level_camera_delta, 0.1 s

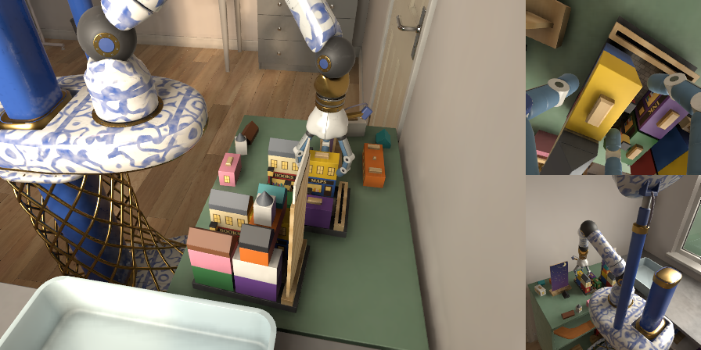R 132 531 671, 1 100 2, -23 2 -97, 76, tips 0 -47 147, 40 23 147, -40 23 147. Base. Camera 649, -1 65 76, 100 1 0

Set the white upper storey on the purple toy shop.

R500497500500500500498t500503500i498499500m502499500 B500500500
